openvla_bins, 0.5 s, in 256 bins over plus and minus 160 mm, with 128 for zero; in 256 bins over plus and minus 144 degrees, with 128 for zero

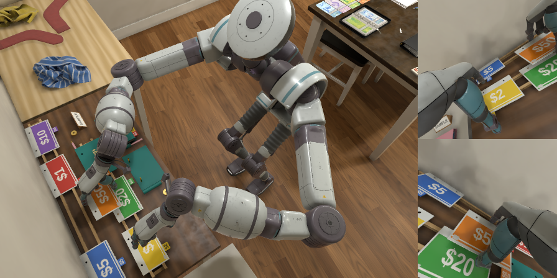R -416 210 1233, -3 56 83, -82 46 -34, 67, tips 22 -1 154, 22 118 155, 9 55 79. L -192 330 1115, -1 56 83, 83 -46 31, 80, tips 22 10 153, 22 -126 154, 9 -55 93. Camera 1218, 1 -55 -83

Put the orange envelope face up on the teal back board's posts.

190 71 165 128 128 128 110 128 128 128 128 128 128 128 128 128 128 128 128 128 128 128 172 128 128 128 128 128 128 128 128 128
